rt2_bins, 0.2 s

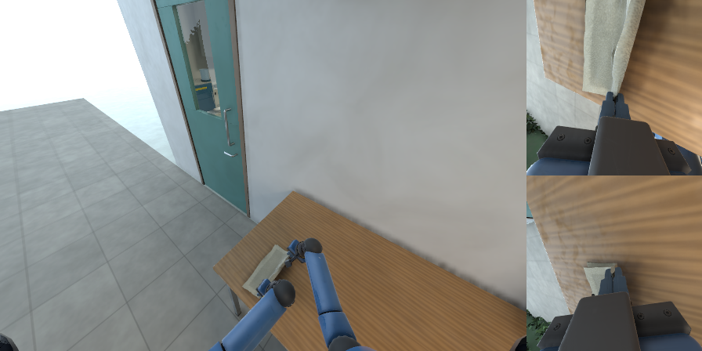R 575 -139 43, 37 25 -90, -55 -72 -43, 5. L 395 7 44, 27 33 -90, -57 -70 -43, 6. Base. Head 0 38. Camera 117 0 901, 79 0 -61, 0 -100 0

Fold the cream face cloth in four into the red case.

0 123 122 120 132 127 129 249 123 122 120 131 127 127 244 128 128 128 128 128
